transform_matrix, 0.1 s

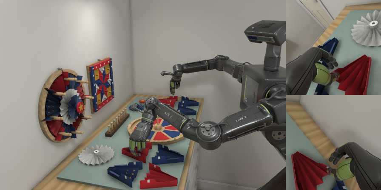R 426 -630 930, 1 0 -100, 11 -99 0, 15, tips 15 31 124, 24 62 125, 6 61 125, -10 40 66, -22 39 60. L 625 152 909, 1 0 -100, -55 -83 0, 15, tips 15 -32 124, 24 -62 125, 6 -62 125, -10 -40 66, -21 -39 60. Base. Camera 525 1135 1511, 7 -95 -32, -100 -6 -3
right matrix: 0.994 0.109 0.007 0.426 0.109 -0.994 -0.001 -0.630 0.007 0.002 -1.000 0.930; gripper: 0.015; thumb: 0.015 0.031 0.124; index: 0.024 0.062 0.125; middle: 0.006 0.061 0.125; ring: -0.010 0.040 0.066; little: -0.022 0.039 0.060
left matrix: 0.833 -0.554 0.005 0.625 -0.554 -0.833 0.001 0.152 0.004 -0.004 -1.000 0.909; gripper: 0.015; thumb: 0.015 -0.032 0.124; index: 0.024 -0.062 0.125; middle: 0.006 -0.062 0.125; ring: -0.010 -0.040 0.066; little: -0.021 -0.039 0.060
base: 0.000 0.000 0.000

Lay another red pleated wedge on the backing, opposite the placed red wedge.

right little: -0.021 0.039 0.060
left matrix: 0.832 -0.554 0.006 0.625 -0.554 -0.832 0.002 0.152 0.004 -0.005 -1.000 0.900; gripper: 0.006; thumb: 0.015 -0.037 0.124; index: 0.024 -0.057 0.125; middle: 0.006 -0.058 0.126; little: -0.021 -0.039 0.059
